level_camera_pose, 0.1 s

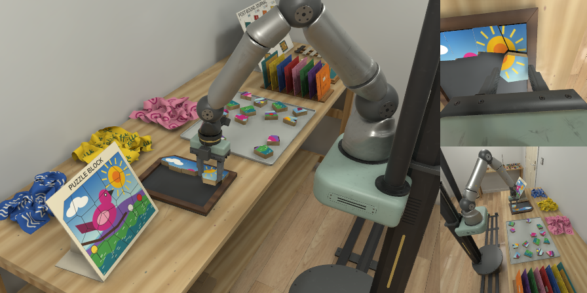R -22 796 1106, 0 100 0, 90 0 -44, 53. Base. Camera 1651, 1 53 85, 100 -1 0
R495699526500600500590500456053 B500500500

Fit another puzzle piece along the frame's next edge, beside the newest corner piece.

R494699526500600500590500456049
